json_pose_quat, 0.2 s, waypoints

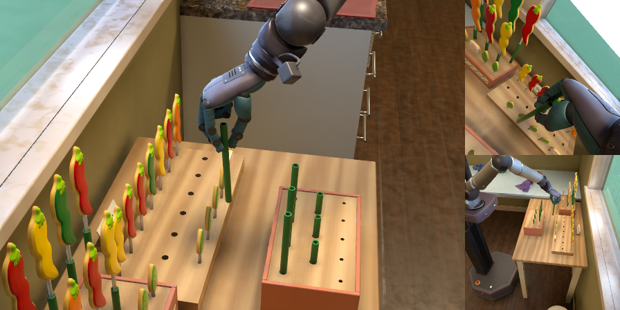R 569 317 273, 1 0 -100, 92 40 1, 4, tips 14 35 124, 25 55 126, 7 53 125, -9 40 62, -21 39 56. Base. Camera 250 1181 863, 28 -78 -56, -94 -34 2
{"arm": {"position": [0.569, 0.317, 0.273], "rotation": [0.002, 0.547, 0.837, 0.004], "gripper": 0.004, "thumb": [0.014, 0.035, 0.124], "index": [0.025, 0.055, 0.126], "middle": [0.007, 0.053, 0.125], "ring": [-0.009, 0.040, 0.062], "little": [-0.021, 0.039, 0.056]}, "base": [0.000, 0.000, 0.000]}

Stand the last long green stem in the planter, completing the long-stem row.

{"arm": {"position": [0.530, 0.256, 0.268], "rotation": [0.000, 0.590, 0.807, 0.001], "gripper": 0.000, "thumb": [0.016, 0.040, 0.123], "index": [0.023, 0.051, 0.124], "ring": [-0.010, 0.041, 0.062]}}
